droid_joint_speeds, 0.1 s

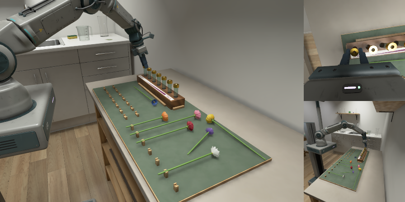R joints -31 61 18 60 -32 51 53, 641 427 938, 28 1 -96, 6 -100 0, 27. Torso joints 588. Base. Camera 312 -679 1273, 28 85 -44, 95 -33 -2

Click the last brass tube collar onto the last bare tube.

[0.00, 0.00, 0.00, 0.00, 0.00, 0.00, 0.00, 0.63, 0.000, 0.000, 0.000, 0.00]
